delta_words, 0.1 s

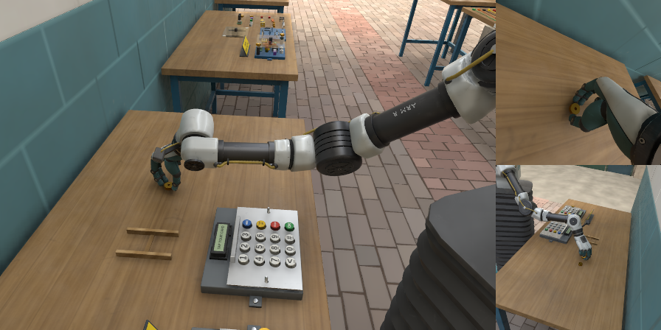R -198 589 746, 0 100 0, -81 0 58, 28, tips 15 25 124, 24 68 125, 6 68 125, -10 40 66, -21 39 60. Base. Camera 608, 1 58 82, 100 -2 0

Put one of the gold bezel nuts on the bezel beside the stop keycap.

R right 1 down 3 close 8t500503500i500495500m500495500r500500500l500500500 B500500500
